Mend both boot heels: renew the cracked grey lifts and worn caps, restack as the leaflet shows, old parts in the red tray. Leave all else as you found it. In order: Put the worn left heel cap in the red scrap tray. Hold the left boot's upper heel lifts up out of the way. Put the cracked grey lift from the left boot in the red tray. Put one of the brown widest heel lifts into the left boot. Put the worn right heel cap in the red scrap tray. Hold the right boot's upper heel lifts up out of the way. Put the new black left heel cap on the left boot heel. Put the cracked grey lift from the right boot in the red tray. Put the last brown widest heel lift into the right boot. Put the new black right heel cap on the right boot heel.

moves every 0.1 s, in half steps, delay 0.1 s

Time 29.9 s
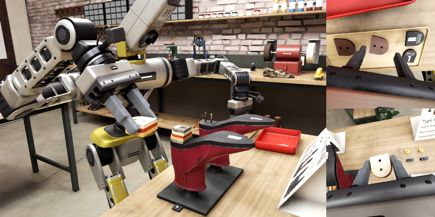C515 R492539365559574468452500412048e406536413 L577603534500600500422500437066e567542605

L500500500
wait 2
L502510504
L502524505
L503534503500502500500
L503536501
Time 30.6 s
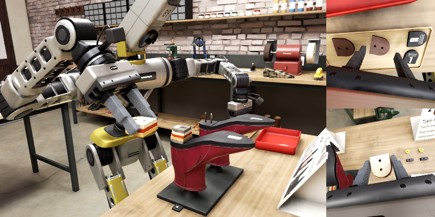C515 R492539365559574468452500412048e406536413 L577606535500600500422500437066e567542605

L500528500
L500518500
L500510500
L500506500
hold
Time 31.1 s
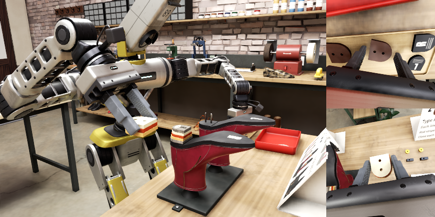C515 R492539365559574468452500412048e406536413 L577613535500600500422500438066e568542604

hold
L500500500500500500472
hold
hold
hold
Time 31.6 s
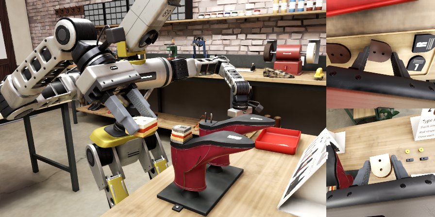C515 R492539365559574468452500412048e406536413 L577613535500600500422500438051e568542604

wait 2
L500484500e493508505
L498470496500502500500
R500498500 L488462481500508500500
L472456462500514500500
L462444443500520500500
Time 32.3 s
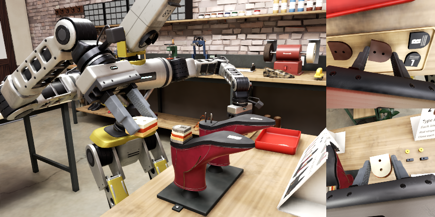C515 R492539365559574468452500412048e406536413 L576608533500600500420500440051e568543604

L454432431500526500500
L450426426500532500500
L448424427500534500500e542446416
L451422428501536502500e533438411
L453422429499538503500e520432411
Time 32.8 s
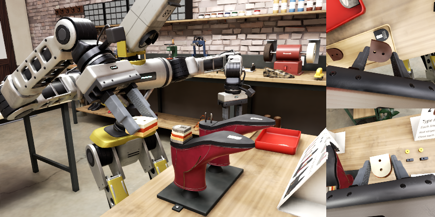C515 R492539365559574468452500412048e406536413 L564589515501600500407501463051e580532585

L452422429498540501500e511438410
R500500500 L452420431500542500500e505444411
L454420431500544500500e496446412
L453422429498544501500e486444414
L453430427500544500500e479448413
